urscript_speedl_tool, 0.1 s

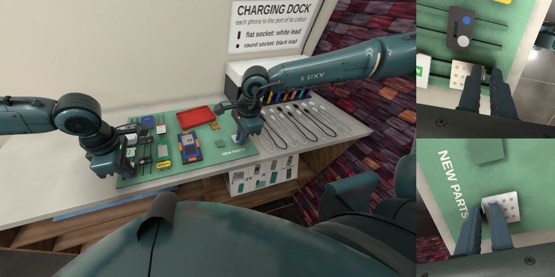R 114 364 328, 0 100 0, -27 0 96, 12. L -233 364 203, 0 100 0, 27 0 -96, 12. Base. Head -15 47. Camera 394, 0 74 68, 100 0 0

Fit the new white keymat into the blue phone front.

speedl(in_tool([0.000, -0.001, 0.006, 0.00, 0.00, 0.00]), a=5) # right
rq_move(227) # right
speedl(in_tool([0.000, 0.000, 0.000, 0.00, 0.00, 0.00]), a=5) # left
rq_move(227) # left
set_base([0.000, 0.000, 0.00])
set_head([0.00, 0.00])
